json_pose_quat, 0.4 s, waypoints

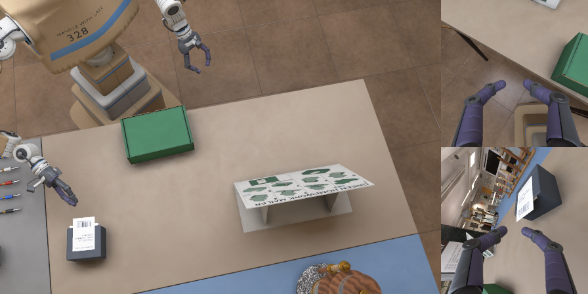R 452 -458 109, 97 2 -25, -23 -36 -90, 24, tips 0 -21 146, 0 20 147. L 409 219 163, 57 1 -82, 0 -100 -1, 30, tips 0 23 146, 0 -23 147. Base. Camera 1016 -311 1545, -22 24 -94, 71 71 1
{"right": {"position": [0.452, -0.458, 0.109], "rotation": [0.351, -0.655, 0.443, -0.501], "gripper": 0.024, "thumb": [0.000, -0.021, 0.146], "index": [0.000, 0.020, 0.147]}, "left": {"position": [0.409, 0.219, 0.163], "rotation": [0.003, -0.954, 0.000, -0.300], "gripper": 0.030, "thumb": [0.000, 0.023, 0.146], "index": [0.000, -0.023, 0.147]}, "base": [0.000, 0.000, 0.000]}

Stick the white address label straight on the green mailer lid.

{"right": {"position": [0.478, -0.463, 0.081], "rotation": [0.473, -0.523, 0.524, -0.477], "thumb": [0.000, -0.020, 0.146]}, "left": {"rotation": [0.002, -0.954, 0.000, -0.300], "index": [0.000, -0.022, 0.147]}}
